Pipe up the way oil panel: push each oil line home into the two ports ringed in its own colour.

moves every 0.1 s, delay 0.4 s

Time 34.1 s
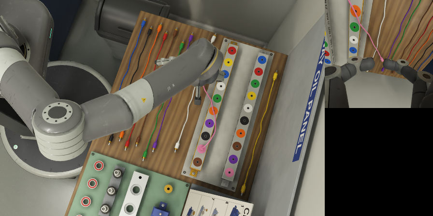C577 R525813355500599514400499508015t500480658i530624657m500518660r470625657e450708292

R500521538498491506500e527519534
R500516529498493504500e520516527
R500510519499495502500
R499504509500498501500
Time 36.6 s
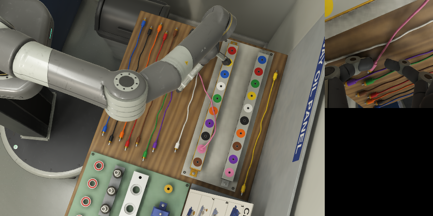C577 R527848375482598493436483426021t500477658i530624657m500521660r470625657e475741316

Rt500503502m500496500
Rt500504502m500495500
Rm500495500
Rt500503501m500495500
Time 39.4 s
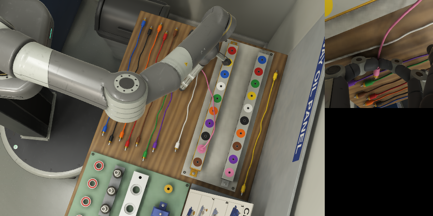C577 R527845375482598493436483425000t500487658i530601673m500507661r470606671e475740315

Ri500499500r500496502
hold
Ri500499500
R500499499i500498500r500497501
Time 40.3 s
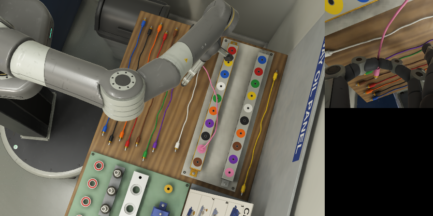C577 R527836375482598491435482426000t500487658i530594676m500507661r470596676e474732315

R506457474488508494500e489462506
R508466466488509494500e489468505
R510476459487509493500e490475503
R512485454487509493500e492483501
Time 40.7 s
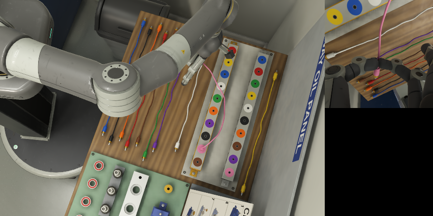C577 R529819368489597480427478436000t500487658i530594676m500507661r470595676e470717316

R512491453487509494500e494489500
R512495451488508494500e497494499
R512498451488508494500e498497498
R512500451488508493500e499501498
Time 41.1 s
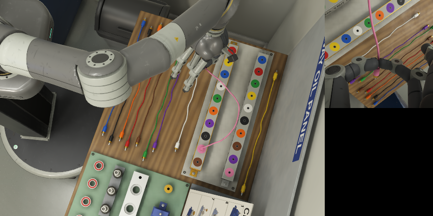C577 R533807350495593463416476451000t500487658i530594676m500507661r470595676e466705317

R513502451488507493500e500504497
R512504451489507494500e502507497
R512505452490507494500e503508497
R512506454490507494500e504511497
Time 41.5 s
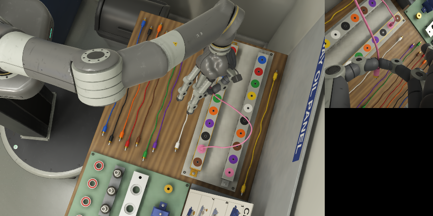C577 R538806327498585447409477467000t500487658i530594676m500507661r470595676e465704316

R511506456490507494500e505513498
R510507458490506495500e506515498
R510508459491505495500
R510509461491505495500
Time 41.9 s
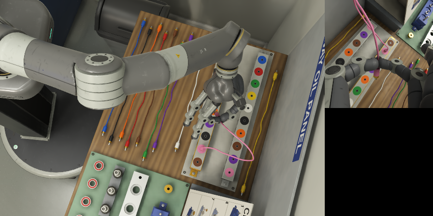C577 R543807308498577436404480479000t500487658i530594676m500507661r470595676e466708315

R510510464492505495500
R509511467493505495500
R508512469493504496500e506523498
R507515474494503497500
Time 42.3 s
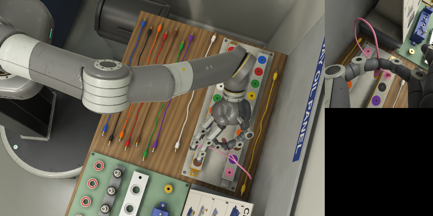C577 R548810286496566425401486493000t500487658i530594676m500507661r470595676e469715314

R505519480495503497500
R503521490
R501523497
R500522500
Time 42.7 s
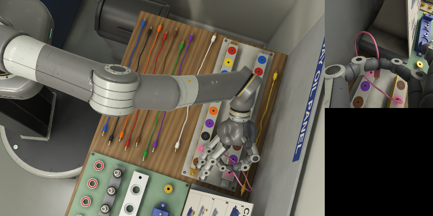C577 R551815273494559419400491501000t500487658i530594676m500507661r470595676e472725314

R500520501
R500511501
R500503500
hold
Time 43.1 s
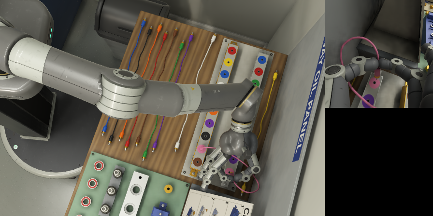C577 R552824269493556417400493503000t500487658i530594676m500507661r470595676e474733315

hold
hold
hold
hold
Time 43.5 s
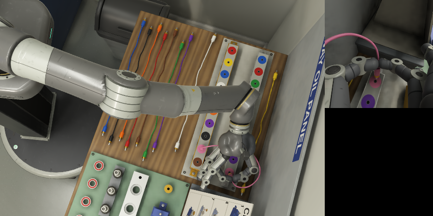C577 R552828269494556417400493503000t500487658i530594676m500507661r470595676e474735315

hold
hold
R500505502
R501509503
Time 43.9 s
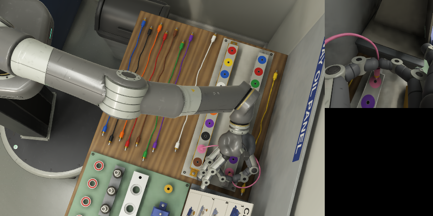C577 R552828269494556417400493503000t500487658i530594676m500507661r470595676e474735315

R501510502
R501507501
R500506500
R500505501
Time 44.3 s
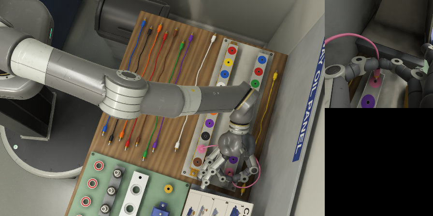C577 R552830270494556417400493503000t500487658i530594676m500507661r470595676e475737316

R499503503
R499501506
R499500508500500500500e500500500
R500500509
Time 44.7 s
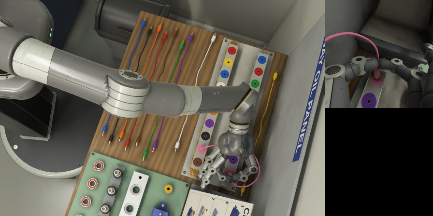C577 R552833269494556417400493503000t500487658i530594676m500507661r470595676e475739317

R500501509
R500502510
R499503509
R499503508
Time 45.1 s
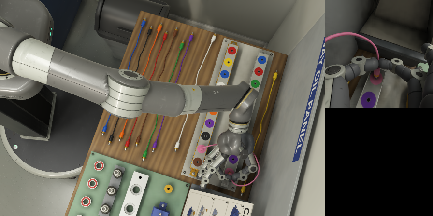C577 R552832271494556417400493503000t500487658i530594676m500507661r470595676e475739317

R499504506
hold
hold
hold
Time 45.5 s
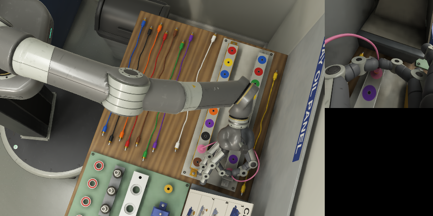C577 R552831275494555417400493503000t500487658i530594676m500507661r470595676e476738318

hold
hold
hold
hold
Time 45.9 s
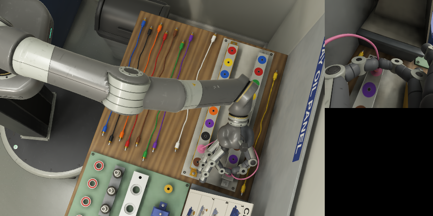C577 R552832275494556417400493503000t500487658i530594676m500507661r470595676e476738318

R500507502
R500510502
R499513503
R499515503
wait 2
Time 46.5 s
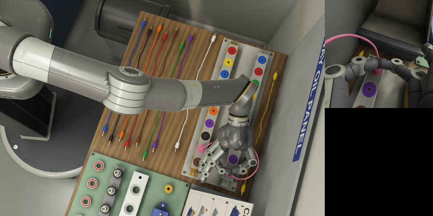C577 R552832275494555417400493503000t500488658i530594676m500507661r470595676e476739319

hold
hold
hold
R499506501
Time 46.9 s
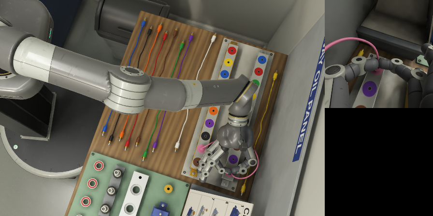C577 R552834276494555417400493503000t500488658i530594676m500507661r470595676e476740319

R499503501i500501500
R499503501t500505497i500508497m500490493r500507496
Rt500498499i500520489m500502497r500517491
Rt500493500i500523487m500509499r500522487
Rt500492501i500519487m500511500r500522485
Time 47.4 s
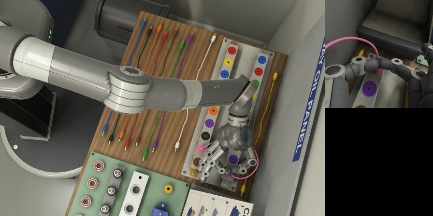C577 R552833276494556417400493503000t500487658i530594676m500507661r470595676e476739319

Rt500492501i500514489m500511501r500514489
Rm500505500r500509493
Rt500495501m500501500
Rt500500501m500499500r500503498
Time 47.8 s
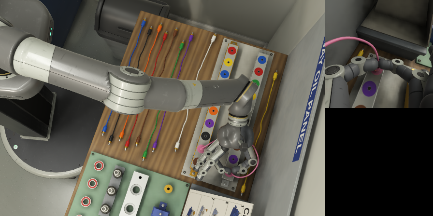C577 R552834276494556417400493503007t500484657i530617664m500514660r470616664e476739319

R500499500t500501500
R500498501t500502500
R501492506
R501485513
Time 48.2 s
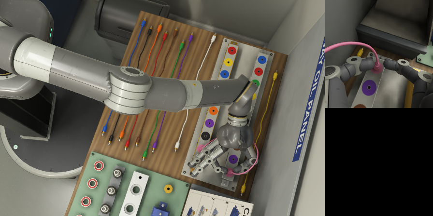C577 R552834276494556417400493503018t500478658i530624657m500518660r470625657e476739319

R501477522
R501471528t500496500m500505500e500479509
R502468531t500488500m500512500e500479511
R502468531t500487500e501481513
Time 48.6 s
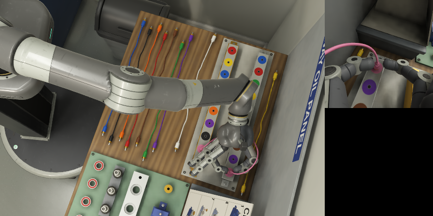C577 R552832278494556417400493503015t500480658i530624657m500518660r470623658e476736320

R503467531t500487500
R507462535t500488500
R510461537t500488500
R513463537t500488499
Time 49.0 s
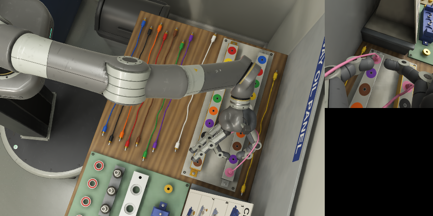C577 R552819290493556418400492503029t500475658i530624657m500527660r470623658e476728324

R499498504499500500500t500490499m500498500 B500500500
R499500501
Rt500493499
Rt500496499
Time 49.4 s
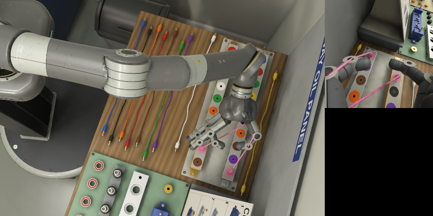C577 R550814295485556419401485508035t500471659i530624657m500530660r470623658e477725328

R506491506t500497499
Rt500498500
R505492507500498496500t500499500
Rt500500501
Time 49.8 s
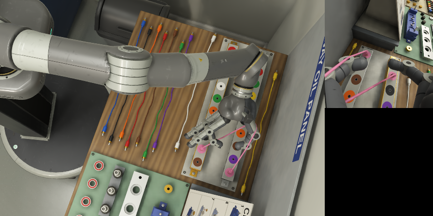C577 R548816293483555419402483509039t500466657i530624657m500528660r470623658e478727328

R502492505500499496500t500507501m500493500r500501498
R495492501501501495500t500512501m500490500
R488493496503504494500t500502500m500499500
R482495492504506494500t500502498i500498502m500496498r500502498e490483483
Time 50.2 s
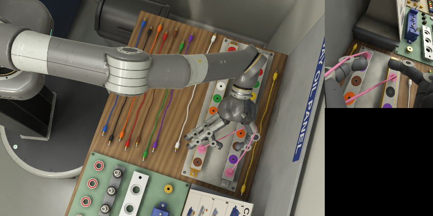C577 R548816293483556419402484509038t500467657i530624657m500528660r470623658e477727327

R478497492504507496500t500501499i500501500m500497500r500505496e488484482
R474500495505507498500e488484483
R472501498505506500500t500504501m500497501
R470501502505506501500t500505500
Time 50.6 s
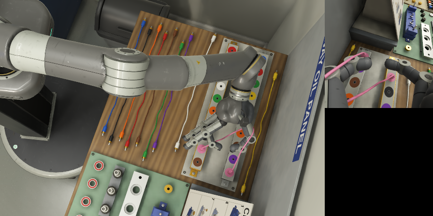C577 R544814291482559421402488514025t500474658i530624657m500522660r470620661e474721323

R470502505506506502500t500502499i500500499m500497499
R470502507506505503500t500504497i500498502m500491496r500498501e489487489
R473501507505504503500t500500499i500502498m500499500r500502498e490490490
R478501506504504502500t500503499i500501499m500496498r500499500
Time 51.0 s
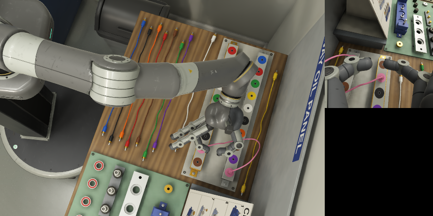C577 R532814290476565428403489522019t500476658i530624658m500518660r470623659e469713317

R486501504503503501500t500501501i500504496m500505502r500503497
R494501502502502501500i500505496r500505496
Rt500500501i500505496r500503497
Rr500503497
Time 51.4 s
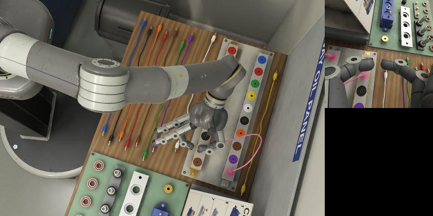C577 R518815294469570435405484528012t500479656i530621660m500514658r470620661e465708313

Rr500505496
R501500505501501499500t500497501m500504501r500505496
R504499514503503497500
R508499526505506495500m500503500r500505496
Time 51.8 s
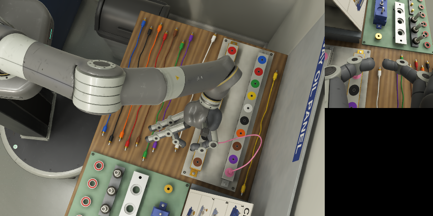C577 R517815294467570437406483530014t500480657i530624657m500517660r470618663e464708312

R511499538507508493500e503499507
R513499546509510492500t500499500e503499507
R514499549510511491500r500502498e503498508
R514499549510511490500e502497508
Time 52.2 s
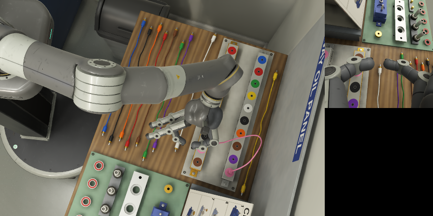C577 R518815299468573440407485532019t500478658i530623658m500520660r470622659e465707314

R514499549510510490500e501497506
R513499549511510491500
R513499549511511491500r500503497
R514499548510511490500
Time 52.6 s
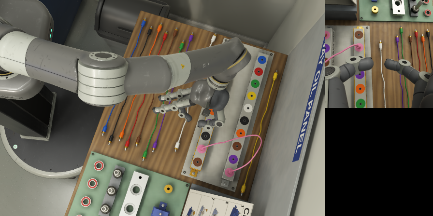C577 R525815322471586458412493547021t500477658i530623658m500521660r470623659e466706318

R514499549510510490500e501499504
R513500549511510490500e501500502
R513501548511511490500e501499504
R513501548510510491500e502500506
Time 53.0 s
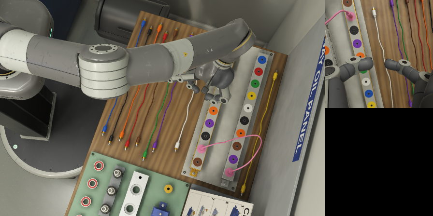C577 R531815344479595475420498560021t500477658i530623658m500521660r470622659e467705322

R512504549509509491500e504502508
R513509548509509492500
R512514546508507493500
R512519542506505494500
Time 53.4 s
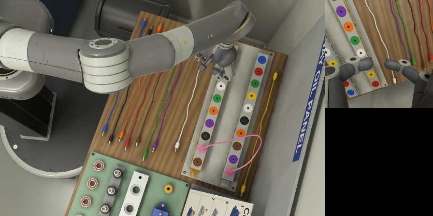C577 R537815364489599491430499571021t500477658i530623658m500521660r470622659e469705325

R510522540505504495500
R509521533504503496500
R506516524502502497500
R504510513501501498500
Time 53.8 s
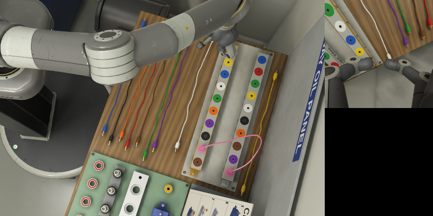C577 R544821388500600504439497579021t500477658i530623658m500521660r470622659e473709332

R501505505
hold
hold
R500499500
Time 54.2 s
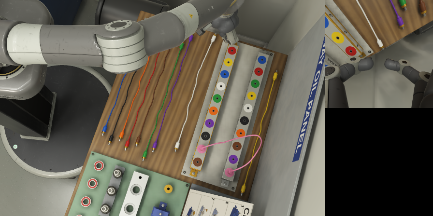C577 R547828399504600507442497582021t500477658i530623658m500521660r470622659e476714338

hold
R500501500
R498509497e501506495
R495518493500501500500
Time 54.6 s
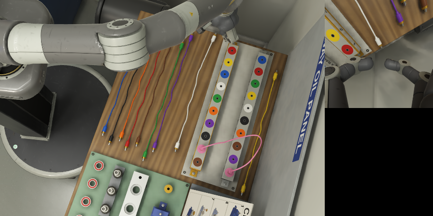C577 R547828399505600508442497582021t500477658i530623658m500521660r470622659e476714338

R493527490
R492532488
R492532489
R494528492
R497521496501500499500
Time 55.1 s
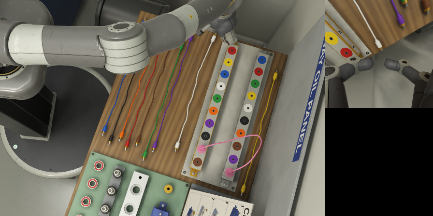C577 R546834398505600507443497582021t500477658i530623658m500521660r470622659e477717336

R499514499
R499507500
R501503499
hold
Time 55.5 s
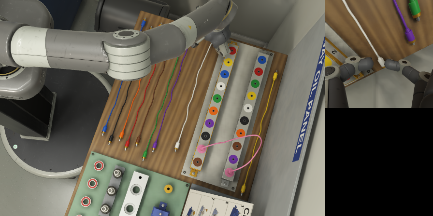C577 R543848394505600508443496582021t500477658i530623658m500521660r470622659e478723335

R501501499500500501500t500503500m500497500r500502498
Rt500505500m500495500
hold
Rt500504500m500495500r500503497
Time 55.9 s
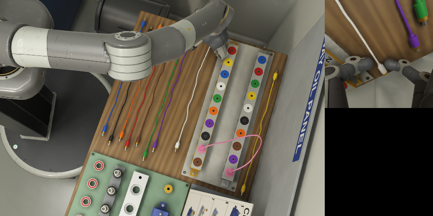C577 R543850394506599508443497582020t500477658i530623658m500521660r470622659e479723335

Rt500503500m500495500
Rt500503500m500495500
Rt500503500m500495500
Rt500503500m500495500
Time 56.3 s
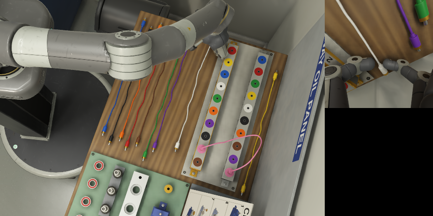C577 R543850393506600508443497582011t500482658i530623658m500516660r470621660e479723335

Rt500504500m500495500
Rt500504500m500501500
Rt500504500m500501500
Rt500504500
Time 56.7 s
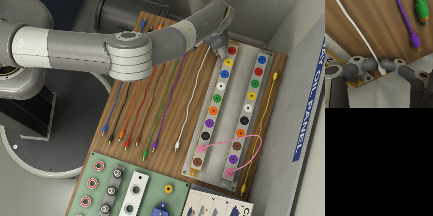C577 R543850393505600508443497582003t500485658i530623658m500511660r470621660e479724335

Rt500504500
Rt500504500
Rt500504500
Rt500504500
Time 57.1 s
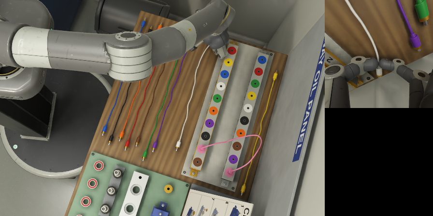C577 R543850393505600508443496582000t500488658i530623658m500511660r470621660e479724335

Rt500505500
Rt500502498i500501499m500494497r500503497
Rt500505496i500497502m500488494r500499500
Rt500508494i500493506m500483490r500495504
